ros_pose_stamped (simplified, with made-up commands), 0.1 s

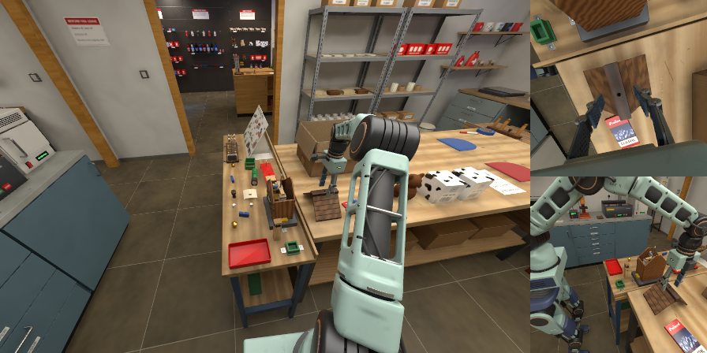R 614 -219 162, 0 0 -100, 100 8 0, 66. Base. Camera 6 127 738, 78 -8 -62, -10 -100 0
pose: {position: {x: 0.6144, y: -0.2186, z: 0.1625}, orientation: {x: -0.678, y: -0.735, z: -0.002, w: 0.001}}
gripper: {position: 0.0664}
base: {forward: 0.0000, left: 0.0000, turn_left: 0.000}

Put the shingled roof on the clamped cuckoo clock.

pose: {position: {x: 0.6147, y: -0.2189, z: 0.1550}, orientation: {x: -0.679, y: -0.735, z: -0.002, w: 0.000}}
gripper: {position: 0.0503}
base: {forward: -0.0002, left: 0.0000, turn_left: 0.000}
